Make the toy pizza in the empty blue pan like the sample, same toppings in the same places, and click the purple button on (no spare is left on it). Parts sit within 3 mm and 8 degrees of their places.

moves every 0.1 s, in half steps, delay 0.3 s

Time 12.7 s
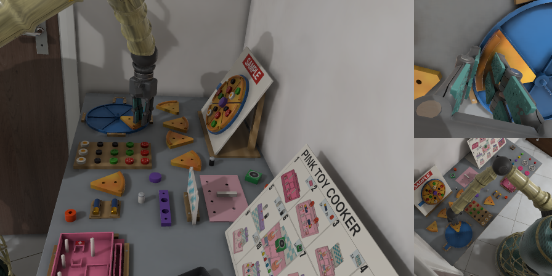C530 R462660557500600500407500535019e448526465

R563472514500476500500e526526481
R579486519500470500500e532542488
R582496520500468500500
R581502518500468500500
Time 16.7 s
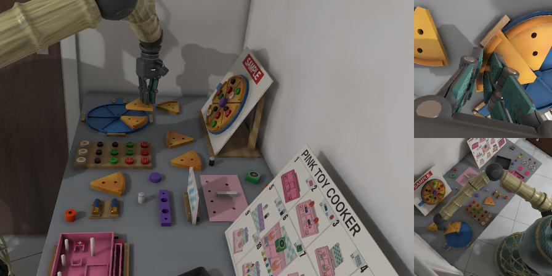C530 R461652581499600498419498441013e453542473

hold
hold
R503514495506498494500
R505526490510496486500
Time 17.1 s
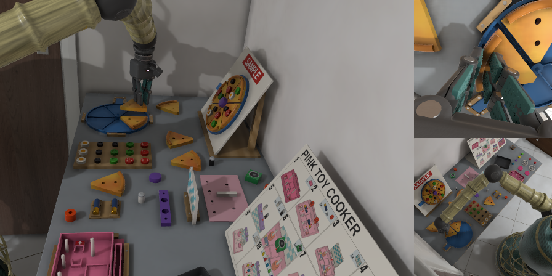C530 R457654582498600499421498438013e452543476

R501522491507496489500
R497512497
R497508499
R497506497499500503500
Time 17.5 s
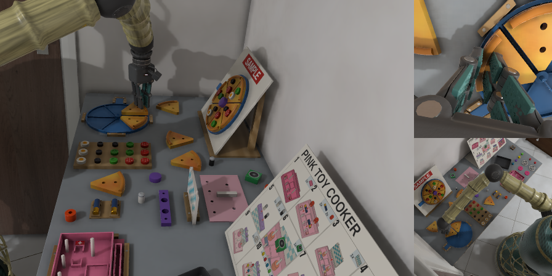C530 R458657581504600503423505437013e452541475

R499506498497500505500
R501506502495500506500
R501506502495500506500
R500506500
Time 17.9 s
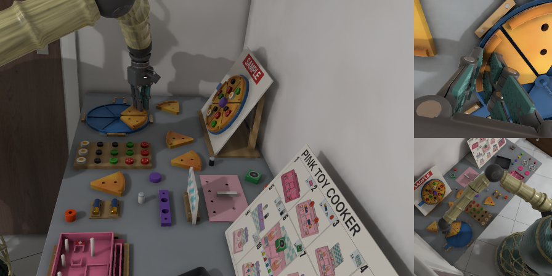C530 R457659581504600503423505436013e452541475

hold
hold
R501498502500500500510e505506496
R501496502500500500507
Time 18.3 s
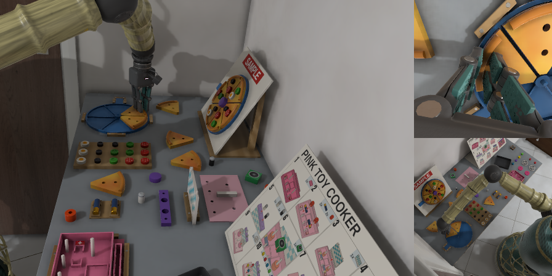C530 R457660581501600500423501436013e453544476

R502496499
hold
hold
hold
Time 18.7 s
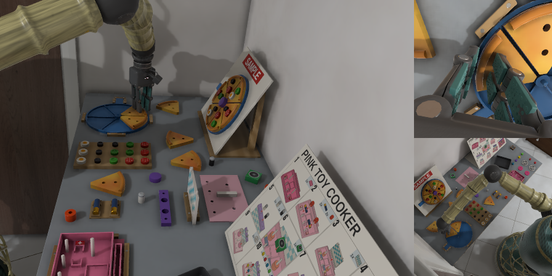C530 R458660581501600500423501436021e454545475

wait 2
R499480498500502500503
R504462492500504500500
R519460469500512500500
R538470442500520500500
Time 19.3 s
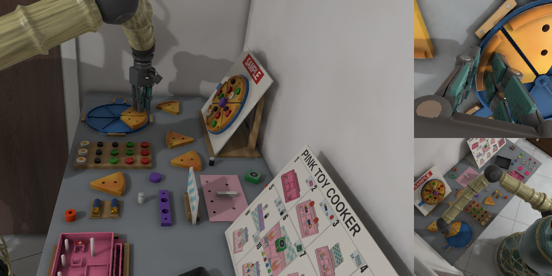C530 R458660581501600500423501436020e454545475

R547484424499526503500e519478433
R552494419499530503500e522486430
R554500418500530500500e517484434
R554500418500532500500e513482435
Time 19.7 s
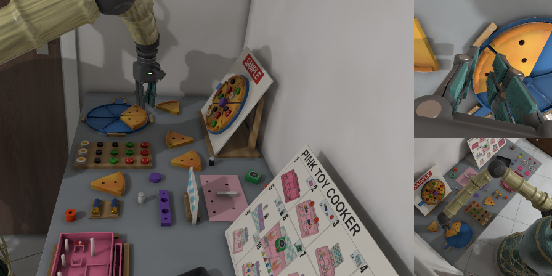C530 R464652572501600501416501446023e454538468

R552500419498532501500e512486438
R552504419498530501500e510488440
R548510426500528500500e508492447
R543516436500522500500e509498455
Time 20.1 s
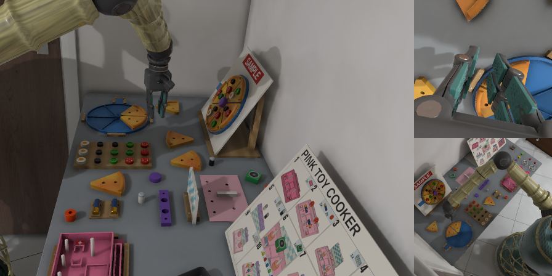C530 R475652554500600501406500467023e458534452

R531518452497516499500e507504470
R521518468497510499500
R510510484
R501502496500502500500
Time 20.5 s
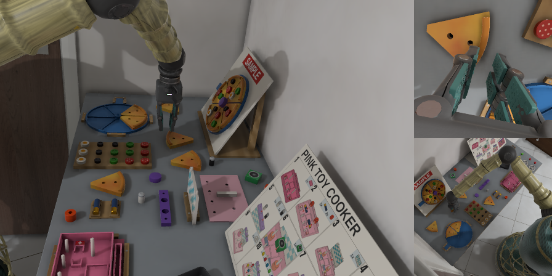C530 R485655538500600501401500486023e460533440

hold
hold
R501516502
R501530502
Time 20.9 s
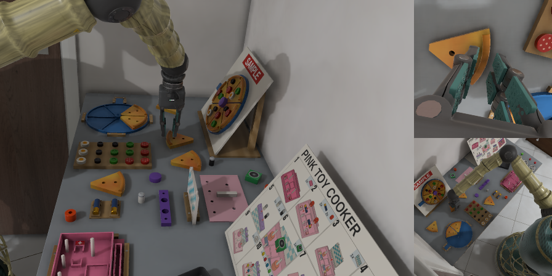C530 R487656535500600500401500489023e461534437

R498528501
R498514501
R498504501
R500504500500502500486
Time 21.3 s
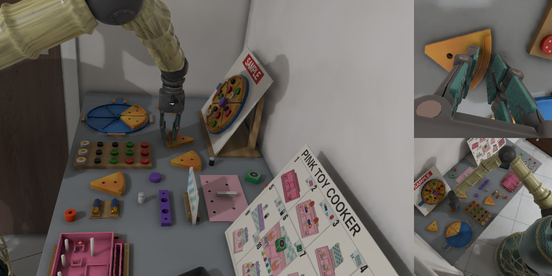C530 R487661535500600500401500489023e461535439

hold
hold
hold
hold
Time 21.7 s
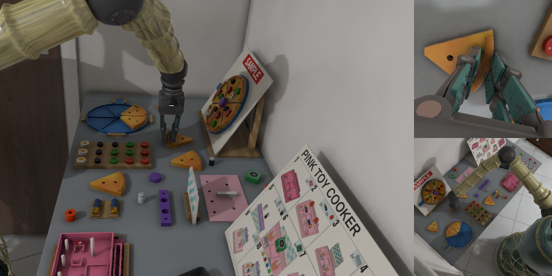C530 R487662535500600500400500490014e461536439

hold
R498480501
R494456502500498500500
R471442507500492500500e485468486
R441448512500486500500e482466491
R418466520499482498500e479466507
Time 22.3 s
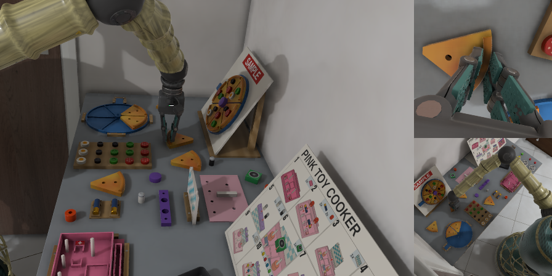C530 R487660535500600500400500490013e461535439

R400486523500478500500
R395496525500474500500
R395498525500474500500
R395498525500474500500e482484531
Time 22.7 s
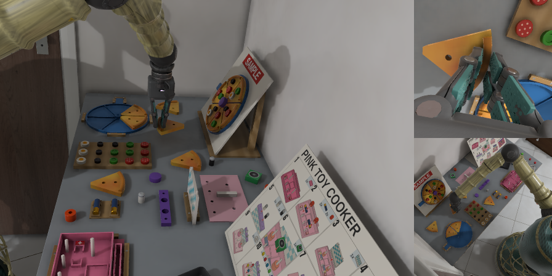C530 R476650538501600501402501481013e457527438

R394500523501472502500
R396502522501472502500
R398504524500474500500
R402508522500478500500e477492547
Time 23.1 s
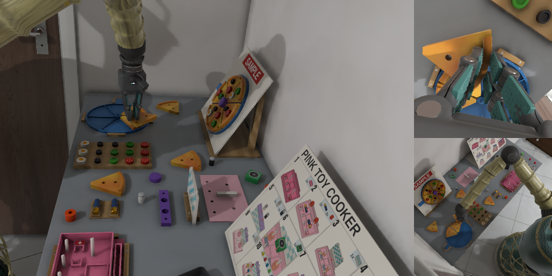C530 R452649543502600501408502462013e452522445

R410514520500482500500e482500543
R431518515500486500500e487502538
R457516509501490502500e490502528
R478508505e498502513
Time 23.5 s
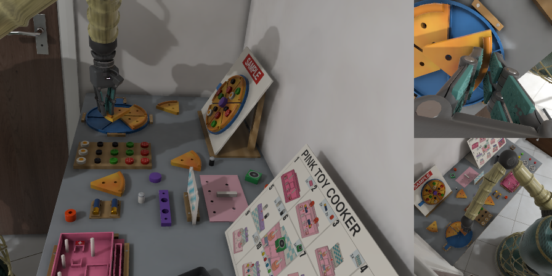C530 R430650549502600501417502444013e447519455

Re501502502
R500500500
hold
hold
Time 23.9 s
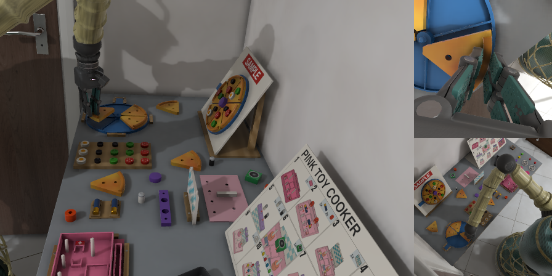C530 R419654551502600501422502438013e444519462

hold
R503514495494500506500
R506528492489498512500
R507526496493498511500
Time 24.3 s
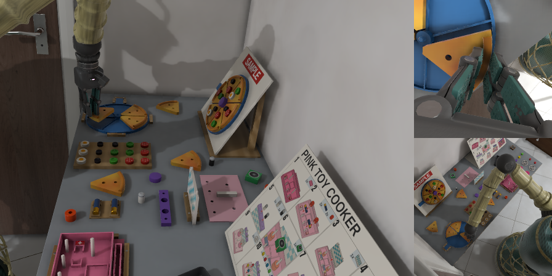C530 R419654551501600501422502438013e444519461

R506514500
R503504501501500497500
R501504502
R501506502503500495500
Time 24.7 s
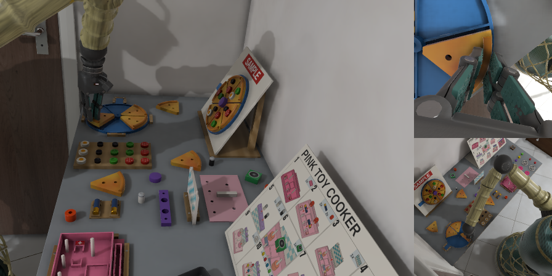C530 R420658550495600496422493437013e449525462

R500508500505500494500e495494504
R497506499505500494500
R497506499503500497500
R497502499501500497500
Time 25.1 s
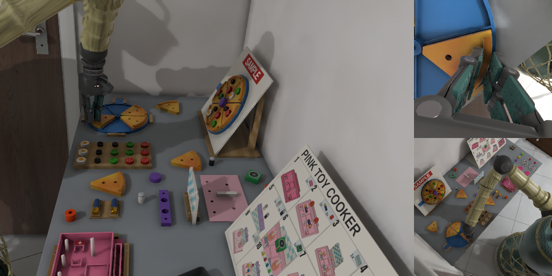C530 R420660550497600497422496437013e448525463

hold
R500500500
hold
R500500500500500500510
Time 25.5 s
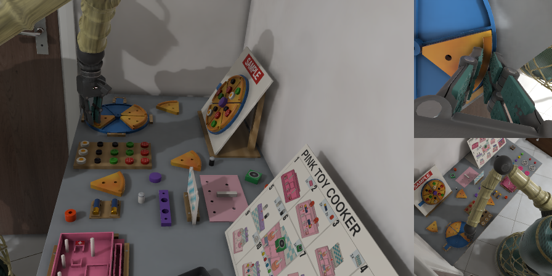C530 R420661550500600500422500437013e447524464

R500498500500500500506
R500494500
hold
hold
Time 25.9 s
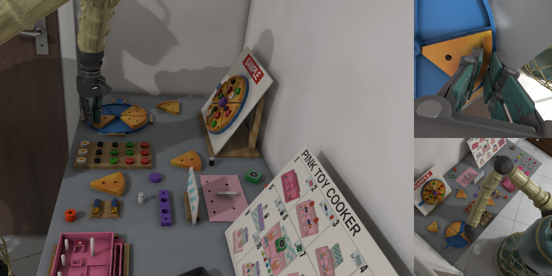C530 R420661550500600500422500437017e447524464

hold
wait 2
R501478496500502500504
R506458486
R522458455500506500500e505474437
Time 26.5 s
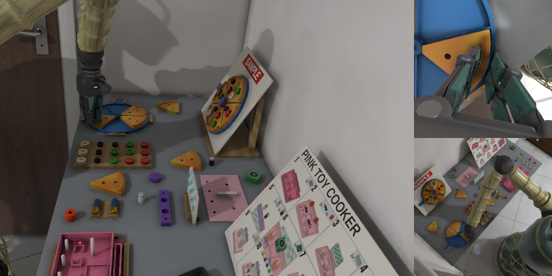C530 R420660550500600500422500437019e447523463

R539472425500512500500e513476414
R548486407500514500500e514480405
R549494403500516500500e514484403
R549500403500518500500e510488405
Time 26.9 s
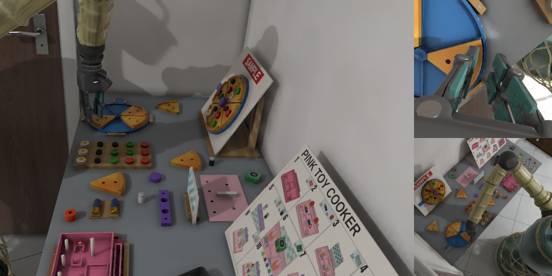C530 R423653543500600500420500440023e446519456

R551500402498518501500e508490405
R550500400498518501500e503492405
R550500400497518499500e501494403
R549500403497518499500e498498402
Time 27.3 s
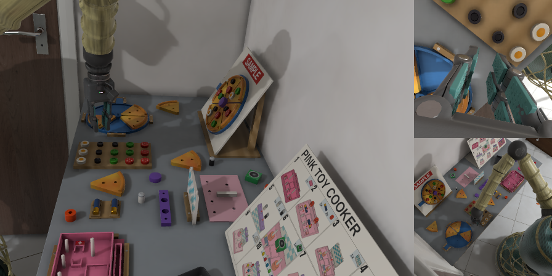C530 R434652522500600501413500451024e449515434

R549500403498518501500e494502401
R551500402499516498500e490504401
R549502403499516498500e490508401
R546510408497514499500e491512411
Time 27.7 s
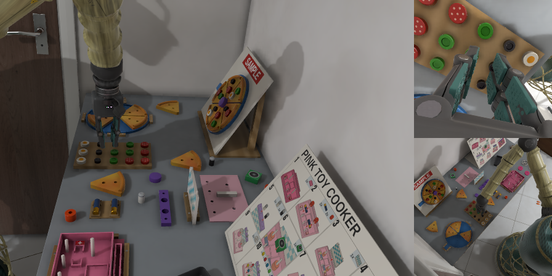C530 R445652500500600501407500464023e450515412

R545516417497512499500
R535520437498510501500
R523518459498506501500
R510512480497502499500
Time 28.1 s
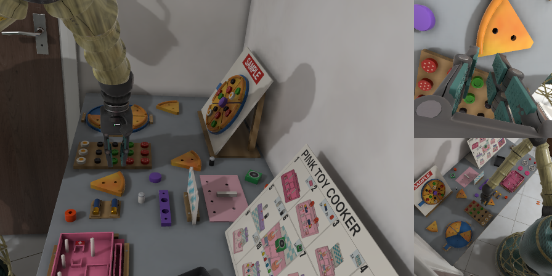C530 R456653479500600501403500475024e448517389

hold
hold
hold
R503516501
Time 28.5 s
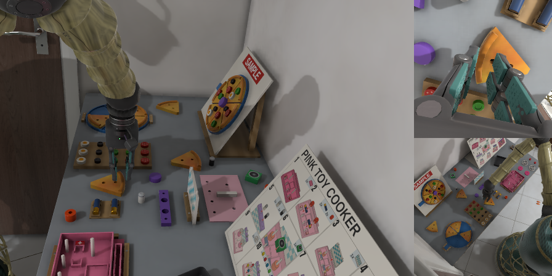C530 R460657471500600500402500478023e447520381

R504530501499502498500e516514516
R503528501e514514512
R501514502e506506506
R498506501e503502503
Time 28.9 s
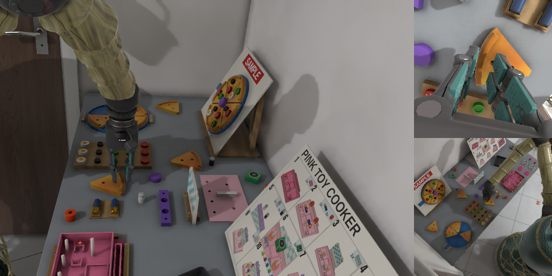C530 R460659471500600500402500478024e447520382

Re501500502
R500502500
R500502500500500500487
hold
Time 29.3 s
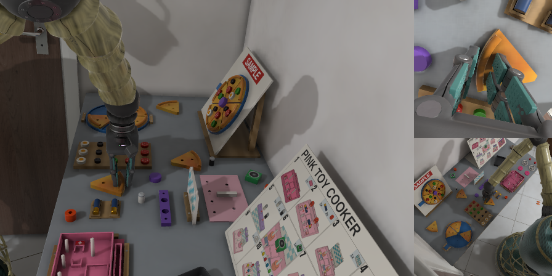C530 R461662471501600500402501479023e449522384

hold
hold
hold
R500502500500500500496
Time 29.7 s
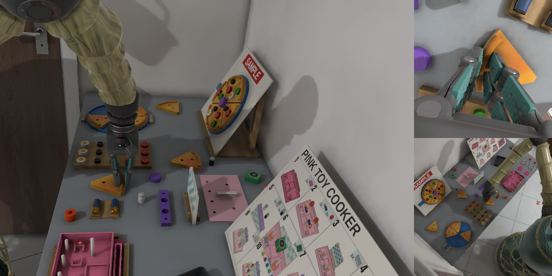C530 R461662471500600500402500479013e449522384

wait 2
R500480500
R499458504500502500500
R492444528500516500500
R485446553500534500500e485462540
R483466579500548500500e493462578
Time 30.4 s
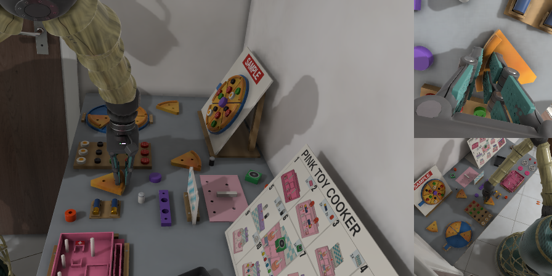C530 R461659471501600500402501479013e448521383

R481486592501558502500e496464608
R477496593501562502500e494468615
R478498591502562499500e489470612
R478500589502564499500e482474610
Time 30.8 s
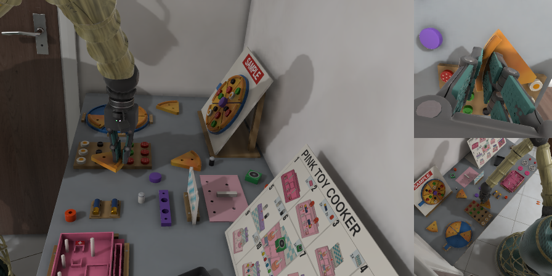C530 R458650484501600500400501508013e445513392

R480500588503564501500e477478606
R479500586503564501500e474480603
R481498586503564501500
R480500590503564501500
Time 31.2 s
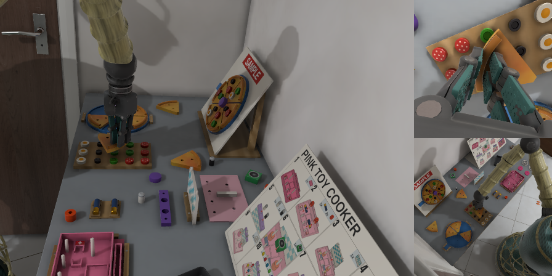C530 R453649504501600500416500554013e442506418

R479504593501562502500
R480510590501556502500e465500601
R480514582502550499500e469508589
R484516562502536499500e477510568
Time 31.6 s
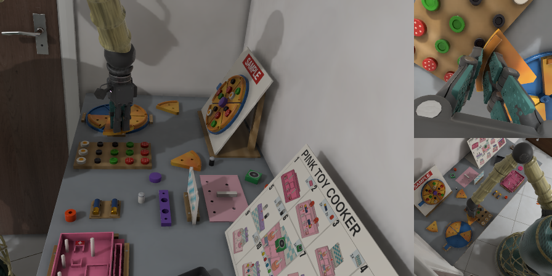C530 R449650524500600501451499587013e436502442

R490516541502522499500
R496510520503512501500
hold
R501498497500500500500
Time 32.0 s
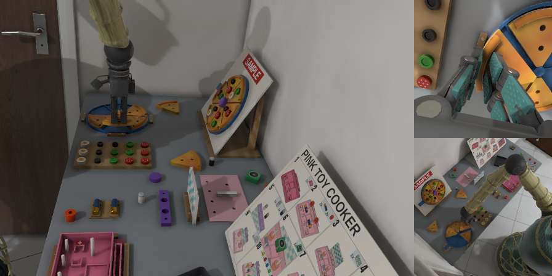C530 R445653540500600501482499598013e429503462

hold
R498502501
R494514500491498499500
R491524497485496498500
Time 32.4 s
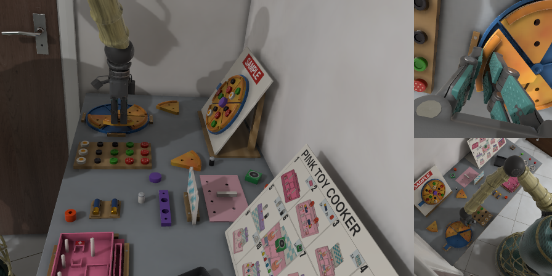C530 R445654541500600502486498599013e428504465

R492522502489496497500
R497514503
R501506502
R501506502503500501500
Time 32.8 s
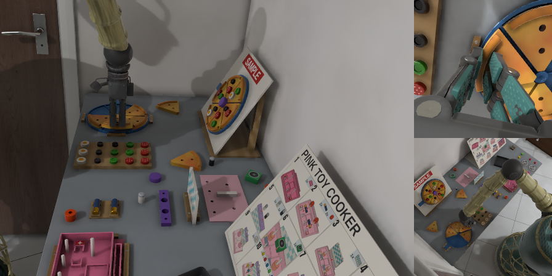C530 R443657541500600495484505599013e427505470

R499506503504500501500
R499506498507500502500
R499506496509500501500
R501506497
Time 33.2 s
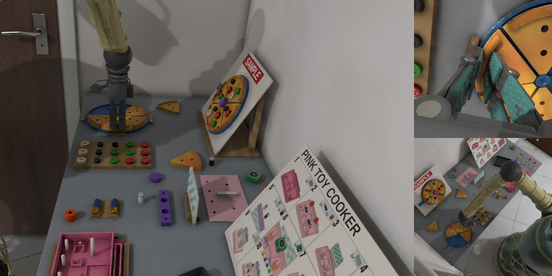C530 R443659542501600495484505599013e426507472

hold
hold
hold
R499498498500500500510
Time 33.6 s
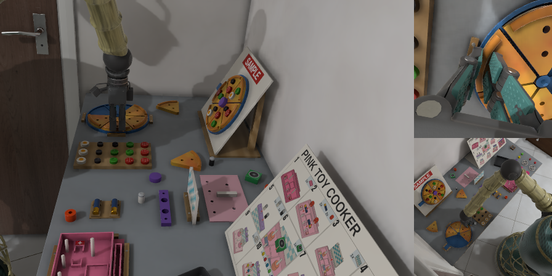C530 R443660541500600500484500599013e428507470

R500496500500500500506
hold
hold
hold
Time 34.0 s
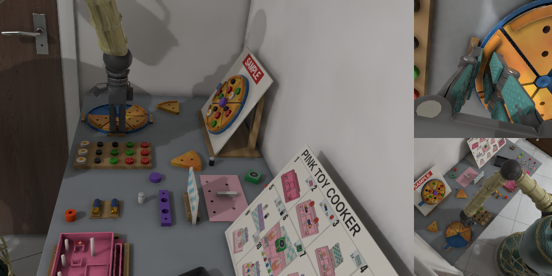C530 R443660541500600500484500599020e428507470

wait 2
R503476497500504500504
R513456494500512500500e496478468
R543460478500526500500
R576474463500540500500
R594488458500552500500
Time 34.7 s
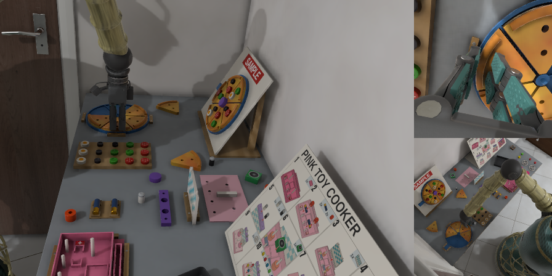C530 R444658541500600500485500599022e427506469

R597496455500558500500e517504476
R599500454500562500500e521508479
R600500452500564500500e517510488
R600500452497564499500e513510494
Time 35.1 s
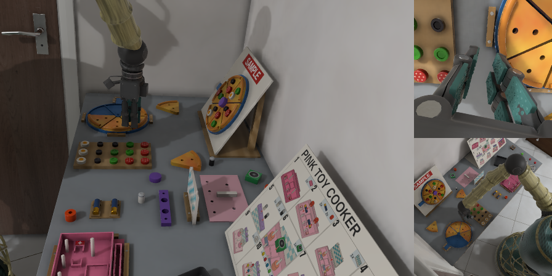C530 R458652534500600500513500599023e429503461

R599498454497564499500e514512498
R599500454499564498500e516516499
R599504454499560498500e521520500
R591512457499554498500e524526503
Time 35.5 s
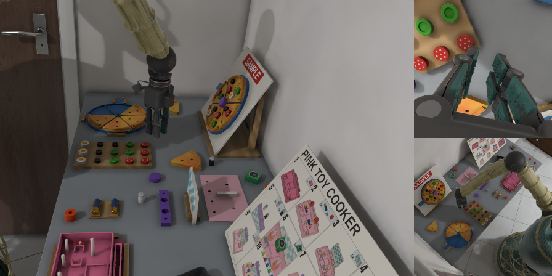C530 R480652523499600500558500581023e434505457

R584516461499546498500e526530504
R564520471499534498500e523528505
R542520480499522498500e516522505
R520512490
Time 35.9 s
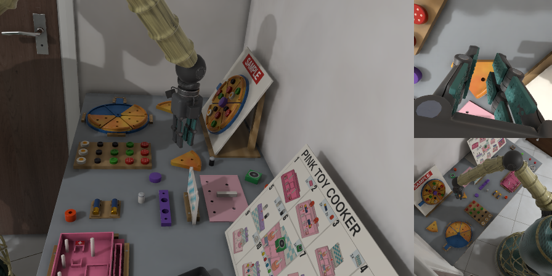C530 R502653513499600500588501547023e439510456

R506502498499502498500
hold
hold
R498516501
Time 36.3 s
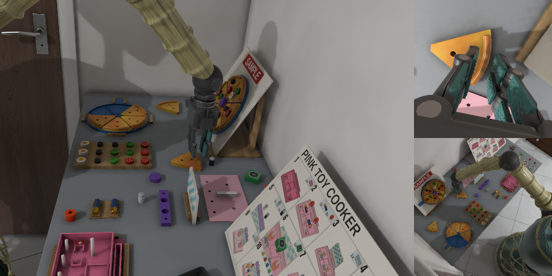C530 R512657508499600500595501530023e443515457

R498530501499500498500
R498528501
R498516501
hold
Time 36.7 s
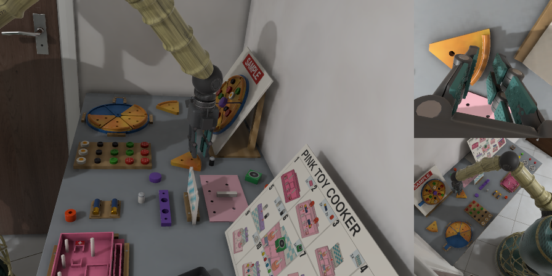C530 R512658508500600500595500530023e443516457

R499504498500500500487
hold
hold
hold
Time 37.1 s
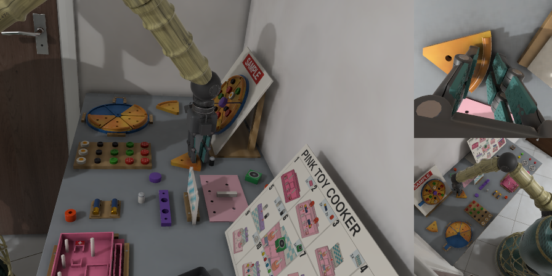C530 R512661508501600500595499530023e444518459

hold
R498504501500500500496
hold
hold
R498482501
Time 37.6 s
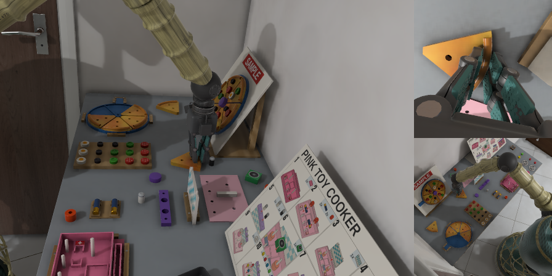C530 R512661508500600500595500530013e444518459

R497460503500498500500
R483444520500492500500e477468493
R464446539498482501500e471468501
R447464559498474501500e470476518
